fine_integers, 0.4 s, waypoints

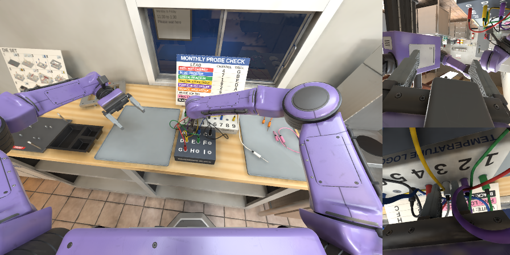R 630 -35 69, 57 -8 -82, 14 99 0, 21. L 476 235 218, -56 -74 -36, 76 -64 13, 94. Base. Head 0 52. Camera 125 0 596, 62 0 -78, 0 -100 0
62967,-3462,6921,1811,25211,-567,2057,47600,23521,21782,20375,8451,-13014,9400,0,0,0,-13,8993

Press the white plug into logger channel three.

62728,-3458,7247,1764,25217,-543,2072,47681,23520,21722,20370,8455,-13023,9400,-1,-1,2,-10,8970
